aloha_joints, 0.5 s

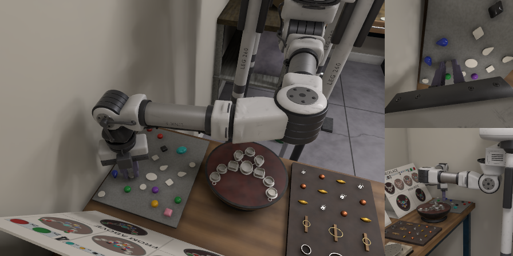R joints -6 91 95 90 89 85 66, 675 -352 27, 0 0 -100, -50 86 0, 17. Torso joints 657. Camera 994 -75 590, -67 -22 -71, -32 95 1
[-0.104, 1.585, 1.650, 1.569, 1.558, 1.489, 1.150, 0.16, 0.657]

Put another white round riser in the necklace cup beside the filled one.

[-0.352, 1.663, 1.575, 1.822, 1.484, 1.541, 1.146, 0.13, 0.657]
